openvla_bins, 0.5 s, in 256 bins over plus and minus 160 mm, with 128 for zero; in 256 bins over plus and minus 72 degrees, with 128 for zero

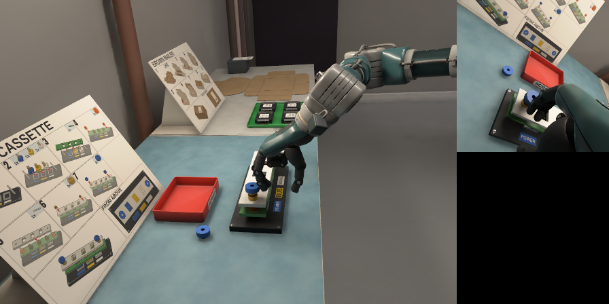R 105 67 742, 9 90 42, -93 -8 36, 44, tips 15 17 124, 24 77 125, 7 74 125, -10 40 66, -22 39 59. Base. Camera 1325, -9 -90 -42

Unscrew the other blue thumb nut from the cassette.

96 133 126 128 128 128 121 128 128 128 128 128 128 128 132 128 128 128 128 128 128 128 128 127 128
